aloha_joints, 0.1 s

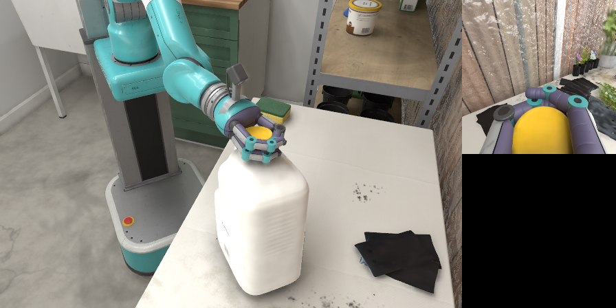R joints 0 54 76 144 42 -82, 757 54 270, 96 25 -10, 25 -97 1, 0, tips 0 14 99, 10 -7 108, -10 -2 108. Torso joints 575. Camera 1078 -180 606, -68 33 -66, 43 90 0
[0.005, 0.937, 1.331, 2.507, 0.739, -1.431, 0.00, 0.000, 0.014, 0.099, 0.010, -0.007, 0.108, -0.010, -0.002, 0.108, 0.575]

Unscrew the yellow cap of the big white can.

[0.005, 0.970, 1.349, 2.507, 0.817, -1.470, 0.00, 0.000, 0.025, 0.086, 0.010, -0.019, 0.095, -0.010, -0.016, 0.095, 0.573]
